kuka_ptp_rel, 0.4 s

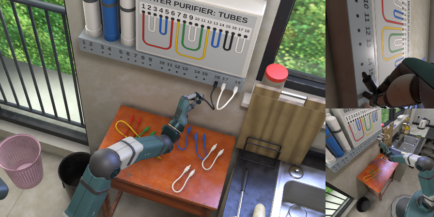R joints 17 28 103 -71 -27, 733 -212 397, 83 -55 -6, 26 30 92, 0, tips 15 43 125, 16 53 126, 7 43 74. Torso joints 513. Base. Camera -333 -455 1649, 59 22 -78, 40 -91 4

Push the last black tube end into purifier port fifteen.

PTP_REL {A1 -0.07, A2 0.23, A3 -0.23, A4 -0.22, A5 -0.32}
SET_thumb({thumb_x 2.2, thumb_y 21.1, thumb_z -10.0})
SET_index({index_x 5.0, index_y -19.6, index_z -12.1})
SET_middle({middle_x 0.0, middle_y 0.2, middle_z -3.6})
